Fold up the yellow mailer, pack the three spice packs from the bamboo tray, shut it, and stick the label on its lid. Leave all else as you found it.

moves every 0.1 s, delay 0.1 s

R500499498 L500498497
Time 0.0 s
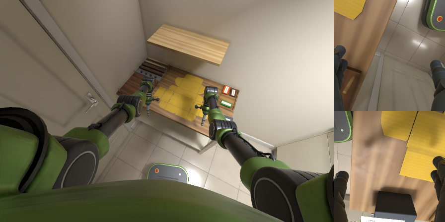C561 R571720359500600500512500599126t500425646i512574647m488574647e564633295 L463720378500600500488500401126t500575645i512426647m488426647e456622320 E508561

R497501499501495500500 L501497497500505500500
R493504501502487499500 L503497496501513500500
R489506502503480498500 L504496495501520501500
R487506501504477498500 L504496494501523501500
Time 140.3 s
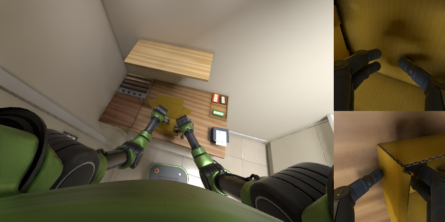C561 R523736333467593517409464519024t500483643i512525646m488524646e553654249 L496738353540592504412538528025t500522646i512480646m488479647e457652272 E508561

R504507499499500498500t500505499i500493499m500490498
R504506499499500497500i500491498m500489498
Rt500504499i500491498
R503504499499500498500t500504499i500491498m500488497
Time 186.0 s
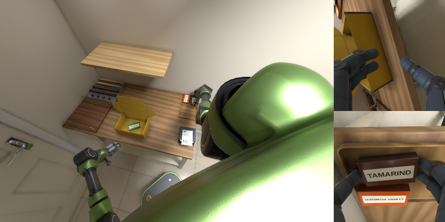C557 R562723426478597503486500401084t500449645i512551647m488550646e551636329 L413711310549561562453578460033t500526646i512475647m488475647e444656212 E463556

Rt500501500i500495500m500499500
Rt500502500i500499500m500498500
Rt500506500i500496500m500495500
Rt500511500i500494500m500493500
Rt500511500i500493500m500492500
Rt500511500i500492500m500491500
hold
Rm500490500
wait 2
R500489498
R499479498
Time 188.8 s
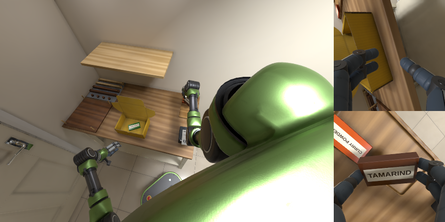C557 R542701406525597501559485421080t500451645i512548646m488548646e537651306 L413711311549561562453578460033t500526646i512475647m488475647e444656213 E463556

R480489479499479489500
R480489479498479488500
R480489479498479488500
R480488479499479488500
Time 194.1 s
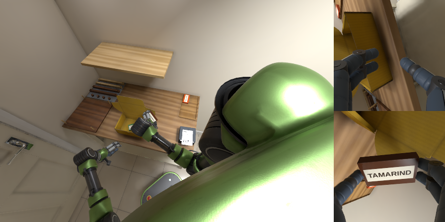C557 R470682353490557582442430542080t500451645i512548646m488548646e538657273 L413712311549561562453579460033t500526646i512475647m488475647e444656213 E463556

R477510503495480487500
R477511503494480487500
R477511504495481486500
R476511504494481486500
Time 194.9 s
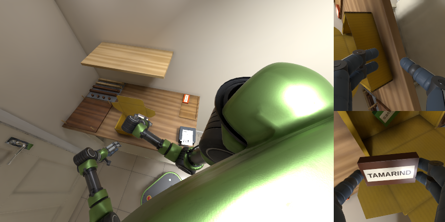C557 R455690355478571567411458516080t500451645i512548646m488548646e526656280 L413712311549561562453579460033t500526646i512475647m488475647e445656213 E463556

R476509504493483485500
R476509504492483484500
R477509504492483484500
R477508504492484483500
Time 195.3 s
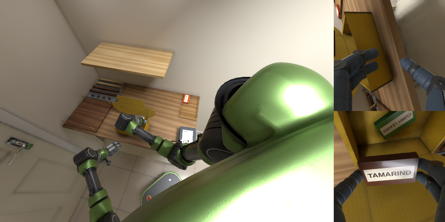C557 R446694356480581556403476500080t500451645i512548646m488548646e516654285 L414712311549561562453579460033t500526646i512475647m488475647e445656213 E463556

R477508503492484483500
R477507503491485483500
R477508502491485483500
R479507502492486484500
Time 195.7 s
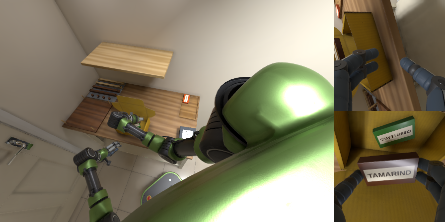C557 R438697357488589544402495483080t500451645i512548646m488548646e504649290 L414712311549561562453579460033t500526646i512475647m488475647e445656213 E463556

R485504501494490489500
hold
R499499499499498499500
hold
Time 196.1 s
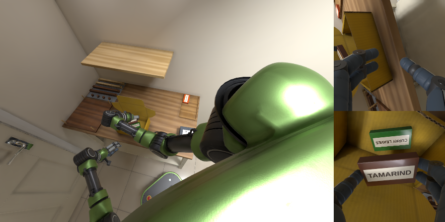C557 R433699358496593536405508470080t500451645i512548646m488548646e496644294 L414712311549561562453579460033t500526646i512475647m488475647e445656213 E463556

hold
hold
R501512500497500501500
R501525501493500501500
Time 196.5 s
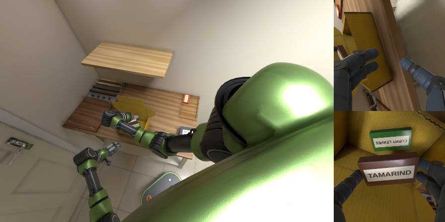C557 R432699358496593536405508469080t500451645i512548646m488548646e495644294 L414711311549561562453579460033t500526646i512475647m488475647e445656213 E463556

R501535501491500502500
R501537501490500502500
R502534500492500502500
R502529500494500502500
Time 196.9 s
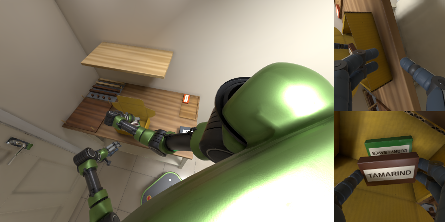C557 R432709358495596528405504469080t500451645i512548646m488548646e494643296 L414712311549561562453579460033t500526646i512475647m488475647e445656213 E463556

R501521500496500502500
R501515500
R501508499
hold
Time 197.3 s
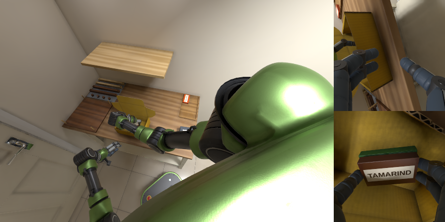C557 R432718358493597522405500469080t500451645i512548646m488548646e492641299 L414712311549561562453579460033t500526646i512475647m488475647e445656213 E463556

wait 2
Rt500508500i500494500m500493500
Rt500503500i500498500m500498500
Rt500499500i500501500m500501500
R501499500t500498500i500502500m500502500
Rt500497500i500503500m500503500
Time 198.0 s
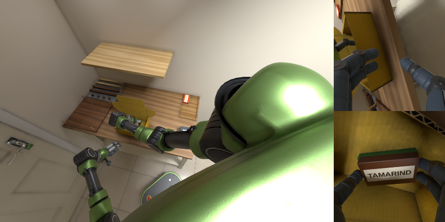C557 R432719358493597522405500469082t500450645i512549646m488550646e492641299 L414712311549561562453579460033t500526646i512475647m488475647e445656213 E463556

Rt500496500i500504500m500504500
Rt500488500i500511500m500511500
Rt500488500i500512500m500512500
Ri500509500m500509500
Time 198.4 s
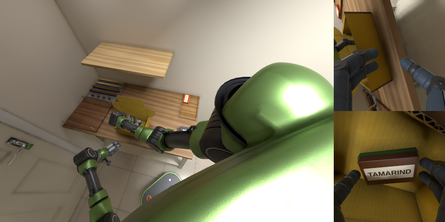C557 R432719358493597522405500469097t500442645i512557647m488557647e492641299 L414712311549561562453579460033t500526646i512475647m488475647e445656213 E463556

hold
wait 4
R501497499
R501489499501500500500
R501478499502500499500
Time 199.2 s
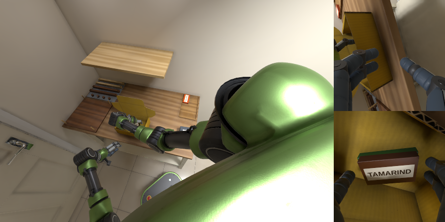C557 R432719358493597522405500469109t500436645i512563647m488563647e492641299 L414712311549561562453579460033t500526646i512475647m488475647e445656213 E463556

R501464498506500498500
R503455497510500498500
R515454493510498498500
R529459488507496499500
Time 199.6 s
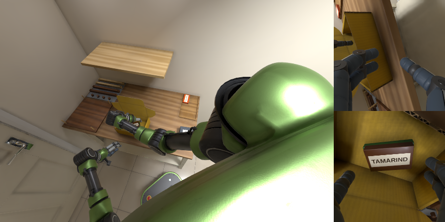C557 R433707358494596529405504469110t500436645i512563647m488563647e496644295 L414712311549561562453579460033t500526646i512475647m488475647e445656213 E463556

R547472484502494500500
R560483483498493501500
R568491485495492501500
R570494490494490501500
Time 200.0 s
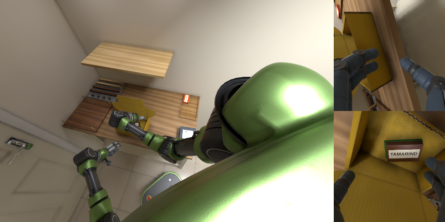C557 R445698354492595531407505463110t500436645i512563647m488563647e509651289 L414712311549561562453579460033t500526646i512475647m488475647e445656213 E463556

R570497498494489500500
R569500507495488499500
R567503517496487498500
R564505525497486498500
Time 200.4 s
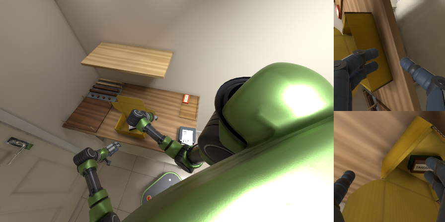C557 R468697353488597523412501452110t500436645i512563647m488563647e528656280 L413711311549561562453579460033t500526646i512475647m488475647e444656213 E463556

R561507532497486498500
R558508536497486498500
R556509540498486497500
R554509543499486497500
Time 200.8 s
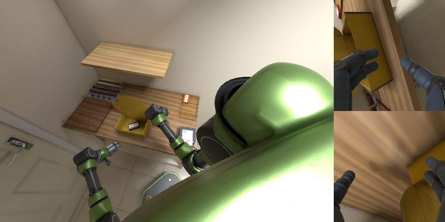C557 R489699363487598516422500438110t500436645i512563647m488563647e535657275 L413711311549561562453579460033t500526646i512475647m488475647e444656213 E463556

R552509546499487497500
R551509548499487497500
R550509549499487497500
R549508550499487498500
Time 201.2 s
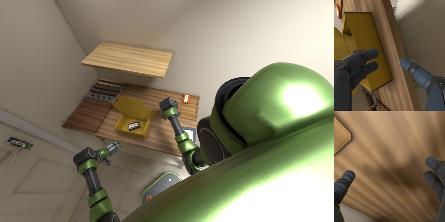C557 R507702378487599511433500426110t500436645i512563647m488563647e535656279 L413711311549561562453579460033t500526646i512475647m488475647e444656213 E463556

R548508550499487498500
R547508550499487498500
R547508551499487498500
R547507551500487498500
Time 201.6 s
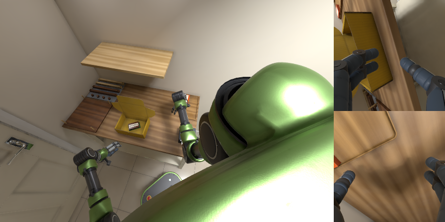C557 R523706395488599507445500416110t500436645i512563647m488563647e534655291 L413711311549561562453579460033t500526646i512475647m488475647e444656213 E463556

R547507550500487498500
R547507549500487497500
R546506548500487497500
R544506546500488498500
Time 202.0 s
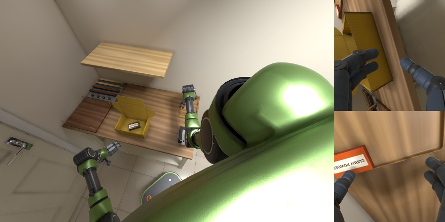C557 R539709413489599504459499409110t500436645i512563647m488563647e537650308 L413711311549561562453579460033t500526646i512475647m488475647e444656213 E463556

R538504540500489498500
R531503531500491499500
R519500518
R509499508
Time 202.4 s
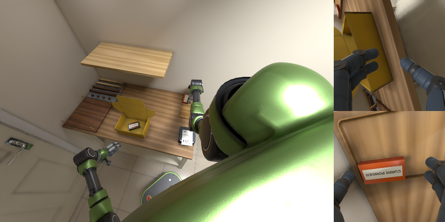C557 R552711428491600502472499404110t500436645i512563647m488563647e543641325 L413711310549561562453578460033t500526646i512475647m488475647e444656212 E463556

hold
R500498499
hold
hold
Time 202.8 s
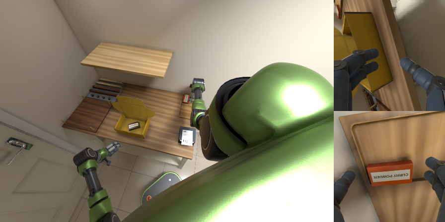C557 R554711430491600502474500403110t500436645i512563647m488563647e544639328 L413711310549561562453579460033t500526646i512475647m488475647e444656213 E463556

hold
hold
R499499498
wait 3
R491503501
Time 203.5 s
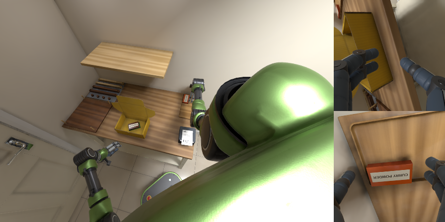C557 R554711430491600502474500403110t500436645i512563647m488563647e544639327 L413711310549561562453579460033t500526646i512475647m488475647e444656213 E463556

R483508504
R476513507500499499500
R475515507
R481515505
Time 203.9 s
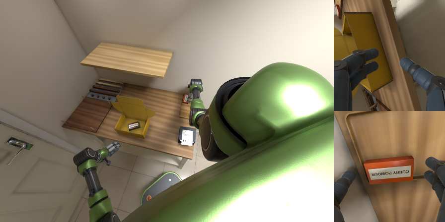C557 R549715432492600502474500403110t500436645i512563647m488563647e541637331 L413711310549561562453578460033t500526646i512475647m488475647e444656213 E463556

R487513502
R494511498
R497509495
R498506492
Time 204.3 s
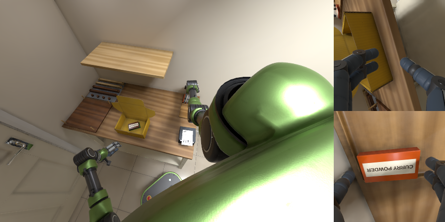C557 R545719433492600502475500403110t500436645i512563647m488563647e540635333 L413711310549561562453578460033t500526646i512475647m488475647e444656212 E463556

R497503490
R497501489
R497502489
R498505491
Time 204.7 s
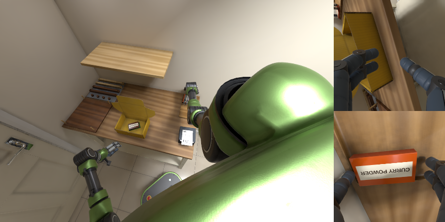C557 R544721431492600502475500403110t500436645i512563647m488563647e540637330 L413711310549561562453578460033t500526646i512475647m488475647e444656212 E463556

R499507494
R500506497t500501501
R500503498
hold
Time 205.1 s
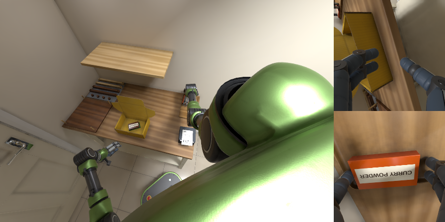C557 R543724429492600502475500403110t500435645i512563647m488563647e540638329 L413711310549561562453578460033t500526646i512475647m488475647e444656213 E463556

hold
hold
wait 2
Rt500504500i500495500m500495500
hold
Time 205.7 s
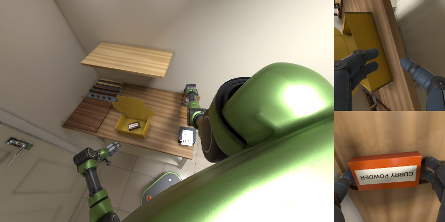C557 R543724429492600502475500403110t500436646i512563647m488563647e540638329 L413711310549561562453579460033t500526646i512475647m488475647e444656213 E463556

Rt500504500i500495500m500495500
Rt500504500i500495500m500495500
Rt500504500i500495500m500495500
Rt500504500i500495500m500495500
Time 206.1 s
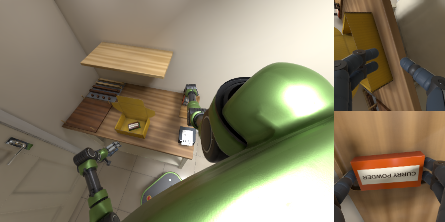C557 R543724428492600502475500403098t500441646i512556647m488556646e540638329 L413711310549561562453579460033t500526646i512475647m488475647e444656212 E463556

Rt500501500i500499500m500499500
Rt500504501i500497501m500496501
Rt500508501i500494501m500494501
Rt500510501i500493501m500493501
Ri500492501m500492501
Rt500509501
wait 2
R500489499
R499479498
R498467496
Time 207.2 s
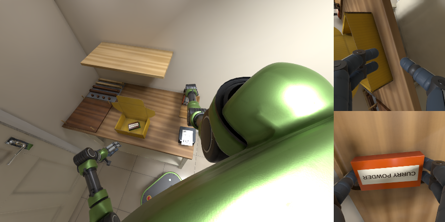C557 R543723429492600502475500403095t500443646i512555647m488555647e540638329 L413711310549561562453578460033t500526646i512475647m488475647e444656212 E463556

R494461491501501501500
R484458479501504502500
R473460465501507502500
R465461455501509503500
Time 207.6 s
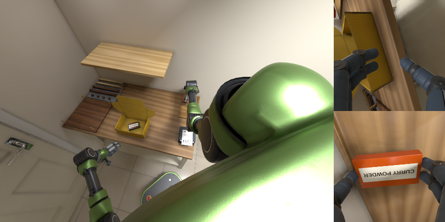C557 R541711426491600503473500404094t500443646i512555647m488554647e539643322 L413711310549561562453578460033t500526646i512475647m488475647e444656212 E463556

R462462451501510503500t500509501i500490500m500497500
R461462450502510503500
R461463450502510503500
R461463450502509503500t500509500i500488500
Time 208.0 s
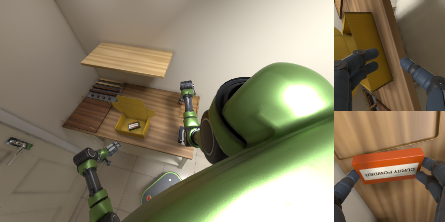C557 R530699411489599506463501407091t500444646i512556647m488549647e535651305 L413711311549561562453579460033t500526646i512475647m488475647e444656213 E463556

R461464450501509503500
R461465450501509503500
R460466450501510503500
R459467450502510503500
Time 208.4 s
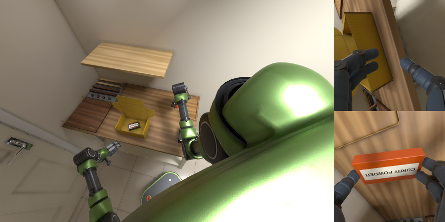C557 R517686394486599510453502412091t500445646i512556646m488549647e533655291 L413711311549561562453579460033t500526646i512475647m488475647e444656213 E463556

R458468449502510503500
R456471449502510503500
R455474449502510503500
R452480450502510503500
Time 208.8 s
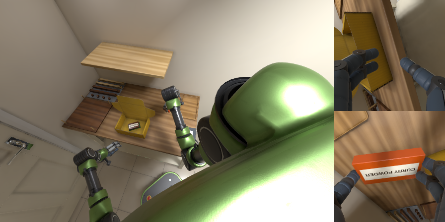C557 R503675377485598515442503418091t500445646i512556646m488549647e533656282 L413712311549561562453579460033t500526646i512475647m488475647e444656213 E463556

R450485451503511503500
R446492454503511503500
R443499457503512503500
R440509464502512502500
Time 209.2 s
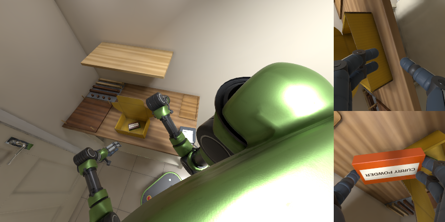C557 R486670361484596521432504427091t500445646i512556646m488549647e533657278 L413712311549561562453579460033t500526646i512475647m488475647e444656213 E463556

R438519471502512502500
R438528483501512501500
R439535492500513501500
R441539502499514500500
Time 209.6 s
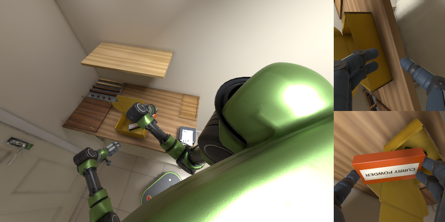C557 R466675350485595526422505437091t500445646i512556646m488549647e526656280 L413712311549561562453579460033t500526646i512475647m488475647e444656213 E463556

R444541508499515499500
R446540514498516498500
R449538516497517497500
R455532516496517497500
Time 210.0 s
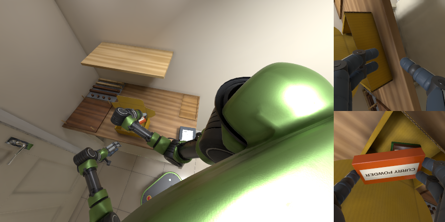C557 R444691353492596527411506454091t500445646i512556646m488549647e505649290 L414712311549561562453579460033t500526646i512475647m488475647e445656213 E463556

R464525513496515497500
R479514509497510498500
R491506504
hold
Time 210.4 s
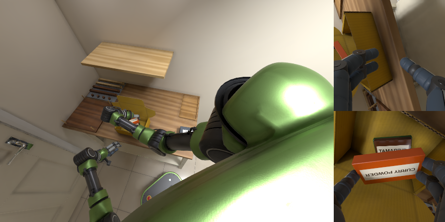C557 R433699357500597524405508468091t500445646i512556646m488549647e493642297 L414712311549561562453579460033t500526646i512475647m488475647e445656213 E463556

hold
hold
hold
hold
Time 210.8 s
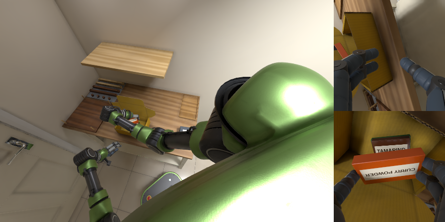C557 R432699357500597523405508469091t500445646i512556646m488549647e491641298 L414711311549561562453579460033t500526646i512475647m488475647e445656213 E463556

hold
R502499500
hold
hold
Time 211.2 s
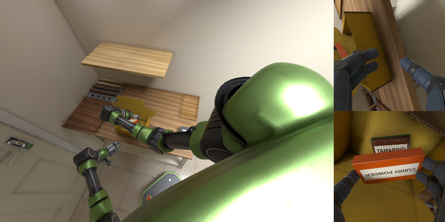C557 R432699357500597523405508469091t500445646i512556646m488549647e492641298 L414712311549561562453579460033t500526646i512475647m488475647e445656213 E463556

hold
hold
R501508500498500500500
R501518500495500501500
